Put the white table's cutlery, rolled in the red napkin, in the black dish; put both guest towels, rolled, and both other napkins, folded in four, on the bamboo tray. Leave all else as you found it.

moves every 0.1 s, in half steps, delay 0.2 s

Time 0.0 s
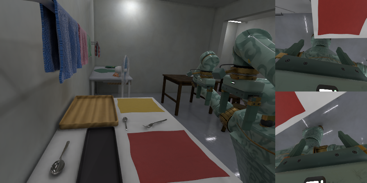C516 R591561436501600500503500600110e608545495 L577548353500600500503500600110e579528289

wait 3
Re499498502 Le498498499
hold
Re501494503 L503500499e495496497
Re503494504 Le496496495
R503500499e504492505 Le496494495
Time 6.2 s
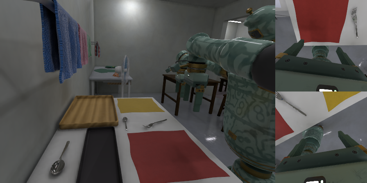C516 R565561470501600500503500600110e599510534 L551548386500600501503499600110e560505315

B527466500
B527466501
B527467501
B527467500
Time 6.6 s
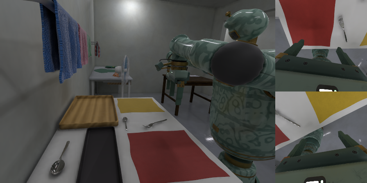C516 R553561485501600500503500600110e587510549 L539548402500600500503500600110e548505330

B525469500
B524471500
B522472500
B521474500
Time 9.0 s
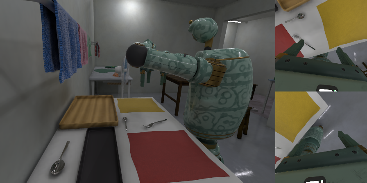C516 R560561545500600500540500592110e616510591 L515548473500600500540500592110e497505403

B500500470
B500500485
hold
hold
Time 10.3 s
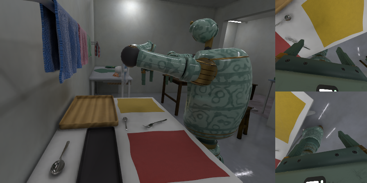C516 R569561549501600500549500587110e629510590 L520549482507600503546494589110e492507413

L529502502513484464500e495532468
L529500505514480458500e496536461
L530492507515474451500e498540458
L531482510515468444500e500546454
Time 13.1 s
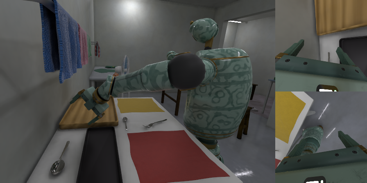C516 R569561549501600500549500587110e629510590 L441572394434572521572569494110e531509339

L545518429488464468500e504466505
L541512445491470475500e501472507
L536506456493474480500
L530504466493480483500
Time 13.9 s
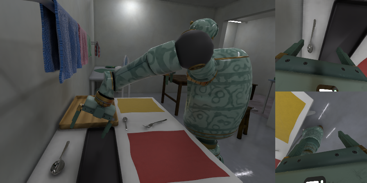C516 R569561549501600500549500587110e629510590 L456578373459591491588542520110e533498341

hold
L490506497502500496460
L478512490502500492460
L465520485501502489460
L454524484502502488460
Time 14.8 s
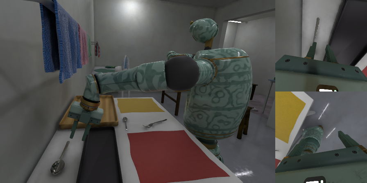C516 R569561549500600500549500587110e629510590 L444584369471595493593530520032e525525343

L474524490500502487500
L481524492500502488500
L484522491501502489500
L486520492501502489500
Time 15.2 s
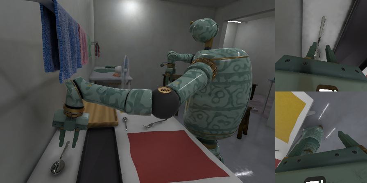C516 R569561549500600500549500587110e629510590 L438590366482598496596519519032e518539352

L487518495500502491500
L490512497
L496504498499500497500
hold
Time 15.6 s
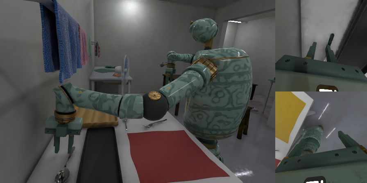C516 R569561549501600500549500587110e629510590 L435594365489599498598511518032e513543359

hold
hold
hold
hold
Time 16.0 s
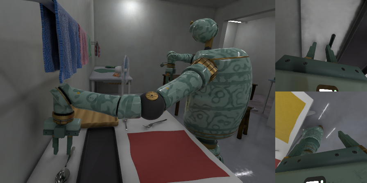C516 R569561549501600500549500587110e629510590 L434595364490599498598510518032e512543359

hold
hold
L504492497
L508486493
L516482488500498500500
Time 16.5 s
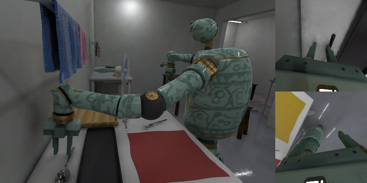C516 R569561549501600500549500587110e629510590 L434595364490599497598510518032e512543359

L523484483501496498500
L530490478502498496500
L531496476502498496500
L528502479502498496500
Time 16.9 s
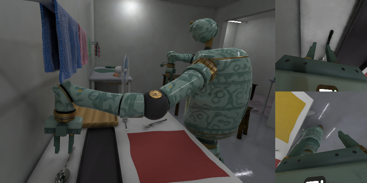C516 R569561549501600500549500587110e629510590 L438591361491600497598509520032e516539353

L519508485
L512514491501500498500
L505518496
L501514498
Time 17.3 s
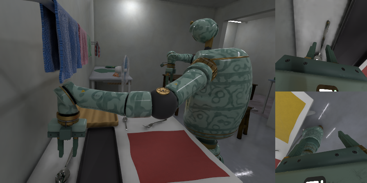C516 R569561549501600500549500587110e629510590 L443593358493600498598507520032e520537349

L501510498
hold
L502502501
hold
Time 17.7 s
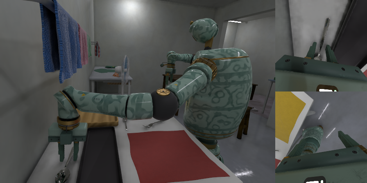C516 R569561549501600500549500587110e629510590 L444596357493600499598507521032e520538350

hold
L501502498
L501506498
L500508500
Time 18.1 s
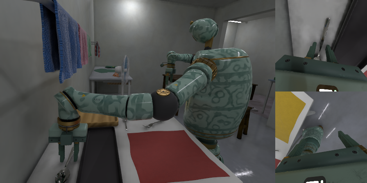C516 R569561549501600500549500587110e629510590 L444596357493600499598507521032e520538350

L500506500
hold
hold
L500502500500500500494
hold
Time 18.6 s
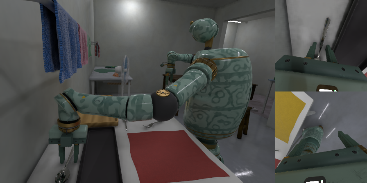C516 R569561549500600500549500587110e629510590 L444597357493600499598507520032e520539350

hold
L499502497500500500494
hold
L500502500499500502494
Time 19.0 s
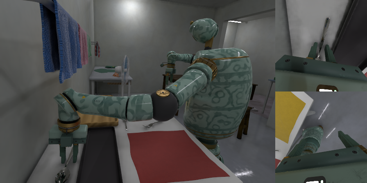C516 R569561549500600500549500587110e629510590 L444597357494600499598506520020e519539350

hold
L500500500500500500495
hold
L498500499500500500497
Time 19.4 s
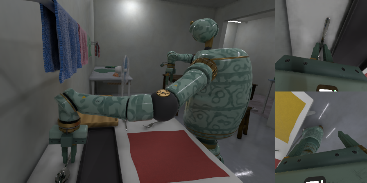C516 R569561549500600500549500587110e629510590 L444597357493600499598507520009e520539350

hold
hold
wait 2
L503494499499500502500
L503486499498500504500
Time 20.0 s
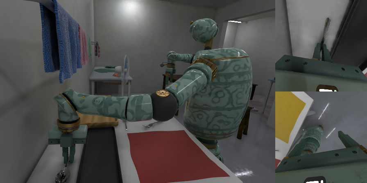C516 R569561549500600500549500587110e629510590 L444597357493600499598507520008e519539350

L503474499498500508500
L506466501499498511500
L516460500499498515500
L528458504497500519500
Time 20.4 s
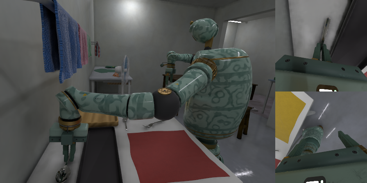C516 R569561549501600500549500587110e629510590 L444594357489599497597511520008e522533346

L543460512496500520500e527312488
L561466513496498520500e537338504
L574474506499496515500e545380506
L579484506501498510500
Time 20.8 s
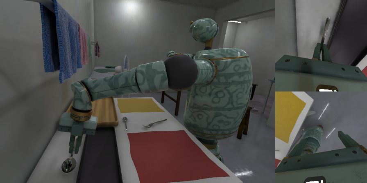C516 R569561549501600500549500587110e629510590 L451586359475597494594525521008e529500342

L579488509501498507500
L577490513
L578494515
L579498514502498496500
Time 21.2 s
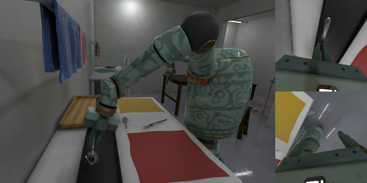C516 R569561549501600500549500587110e629510590 L468582361468594492592533522008e539483344

L581502515503496490500
L582506517505496487500
L583508520504498484500
L580508516504498484500
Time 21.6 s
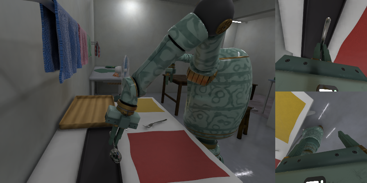C516 R569561549501600500549500587110e629510590 L485582364472596493593529525008e545476346

L566506513503498486500
L547504510503498490500
L525504504
hold
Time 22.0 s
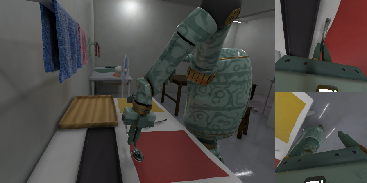C516 R569561549501600500549500587110e629510590 L500584368482598496595519527008e548472348

hold
L500498500
hold
L499498502
L498500504 B500500502
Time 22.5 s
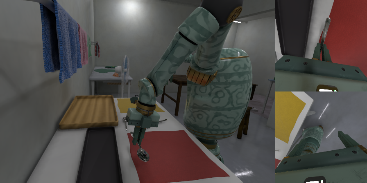C516 R569561549501600500549500587110e629510590 L502584368483598496595518527008e548472348

L497500505500502500500 B500500503
L494500506 B500500505
L493500508500502500500 B500500506
L492500511500502500500 B500500507
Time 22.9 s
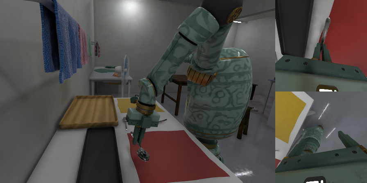C516 R568561549501600500548500588110e628510590 L502584369483598496595518527008e548472347

L491498513500504500500 B500500508
L490498515500504500500 B500500509
L489500517500504500500 B500500510
L488500518500506500500 B500500512
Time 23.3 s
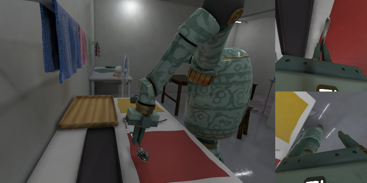C516 R566561548501600500546500589110e624510591 L502584368483598496595517527008e549473346

L486500522500506500500 B500500513
L485498524500506500500e487516495 B500500514
L484498525500506500500 B500500515
L484500525500506500500 B500500516
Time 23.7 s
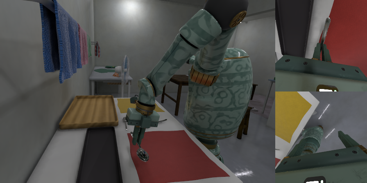C516 R563561546501600500543500590110e619510591 L502584369483599496595517527008e550476343

L481500526500506500500 B500500517
L479500530500508500500 B500500518
L479500530500508500500 B500500519
L478500531502508501500 B500500520
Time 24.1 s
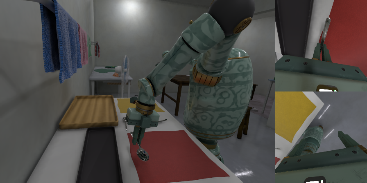C516 R558561543501600500538500592110e612510591 L502584369483599496595517527008e551479339

L477498533502508501500 B500500521
L478500536500508500500 B500500521
L475500537499510502500 B500500522
L475500537499510502500 B500500522
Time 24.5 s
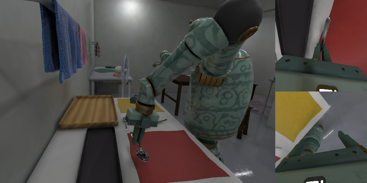C516 R552561540501600500533500595110e603510590 L502584369483599496595517527008e552483334

L475498537500510500500 B500500523
L474498538500510500500 B500500523
L474500538502508501500e471536498 B500500524
L474500540502510501500 B500500524
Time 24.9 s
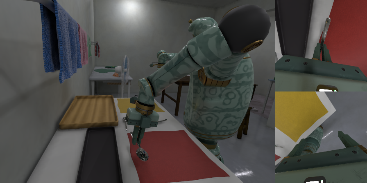C516 R546561535501600500526500597110e593510589 L502584369483598496595517526008e554489330

L474500538500510500500 B500500524
L474498538500510500500e463510514 B500500525
L473498542502510501500e459502521 B500500525
L472498539502510501500e455492528 B500500525
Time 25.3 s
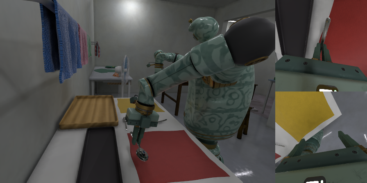C516 R540561530501600500519500598110e583510587 L502584369483599496595517527008e555494327

L474500540500510500500e454488530 B500500525
L474500540500510500500 B500500525
L474498540502510501500 B500500524
L474498540502510501500 B500500524
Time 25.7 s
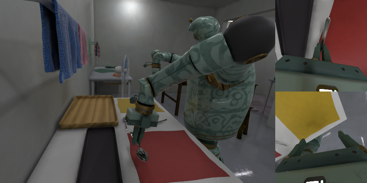C516 R535561524501600500511500599110e572510584 L502584369484599496595517527008e554491328

L474498538502510501500 B500500524
L474498538499510502500 B500500524
L474500538499510502500 B500500523
L477500538500510500500 B500500522
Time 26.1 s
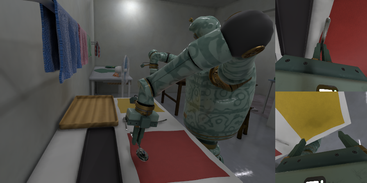C516 R529561518501600500504500600110e563510581 L502584369483599496595517527008e554489331

L476498535502508501500 B500500522
L476498535502508501500 B500500522
L477500533500508500500 B500500521
L479498534500508500500 B500500521
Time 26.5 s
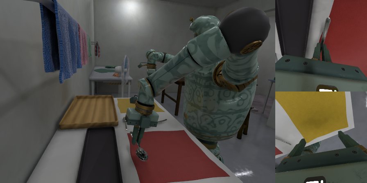C516 R525561512501600500497500600110e554510577 L502584369483598496595518527008e555488333

L480498532500508500500 B500500520
L481500531500508500500 B500500519
L479498530502508501500 B500500518
L483498527500508500500 B500500517
